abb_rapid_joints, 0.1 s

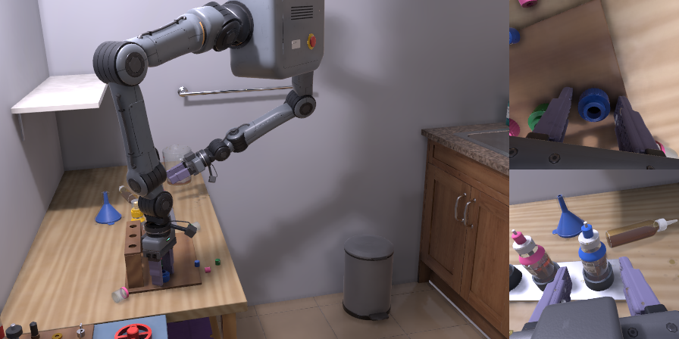R joints 8 22 -54 81 -7 1 18, 436 51 97, 53 76 -37, 82 -57 0, 61. L joints 32 84 -122 100 0 -15 108, 55 517 23, 0 0 -100, -26 96 0, 52. Torso joints 656. Base. Camera -843 1400 717, 53 -79 -31, -84 -55 -3
T_ROB_R: MoveAbsJ [8.2,21.6,-54.5,81.5,-7.0,0.8,17.9], vmax, fine, tool0;
T_ROB_R: g_MoveTo 60.9;
T_ROB_L: MoveAbsJ [32.3,84.2,-122.2,100.0,-0.4,-14.7,108.4], vmax, fine, tool0;
T_ROB_L: g_MoveTo 52.4;
Set_torso [656.4];
Set_base [0.0,0.0,0.0];

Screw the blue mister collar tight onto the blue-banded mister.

T_ROB_L: MoveAbsJ [32.3,84.2,-122.2,100.0,-0.4,-14.8,108.4], vmax, fine, tool0;
T_ROB_L: g_MoveTo 12.4;
Set_base [0.1,0.0,0.0];
